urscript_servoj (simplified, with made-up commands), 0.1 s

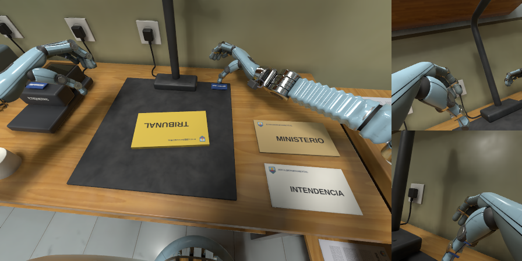R joints 65 53 -62 83 31 2 74, 712 -23 65, 15 67 -73, 83 32 46, 81, tips 16 41 127, 25 138 127, 6 138 127, -11 139 122, -27 141 106. L joints -51 90 41 118 -138 -17 -113, 492 324 157, 38 -52 -77, -84 15 -52, 55, tips 16 -53 128, 25 -124 127, 6 -125 127, -11 -125 122, -28 -128 106. Torso joints 280. Camera 159 7 407, 60 6 -80, 9 -100 0
right: servoj([1.1401, 0.9300, -1.0889, 1.4463, 0.5427, 0.0430, 1.2899])
right: rq_move(65)
right: set_thumb([0.016, 0.041, 0.127])
right: set_index([0.025, 0.138, 0.127])
right: set_middle([0.006, 0.138, 0.127])
right: set_ring([-0.011, 0.139, 0.122])
right: set_little([-0.027, 0.141, 0.106])
left: servoj([-0.8913, 1.5685, 0.7206, 2.0658, -2.4081, -0.2948, -1.9750])
left: rq_move(126)
left: set_thumb([0.016, -0.053, 0.128])
left: set_index([0.025, -0.124, 0.127])
left: set_middle([0.006, -0.125, 0.127])
left: set_ring([-0.011, -0.125, 0.122])
left: set_little([-0.028, -0.128, 0.106])
set_torso([0.280])

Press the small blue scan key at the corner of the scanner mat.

right: servoj([1.1111, 0.9065, -1.0701, 1.4266, 0.5282, 0.0489, 1.2706])
right: rq_move(64)
right: set_thumb([0.016, 0.040, 0.127])
right: set_middle([0.006, 0.137, 0.127])
right: set_ring([-0.011, 0.138, 0.122])
left: servoj([-0.8891, 1.5676, 0.7180, 2.0662, -2.4074, -0.2952, -1.9766])
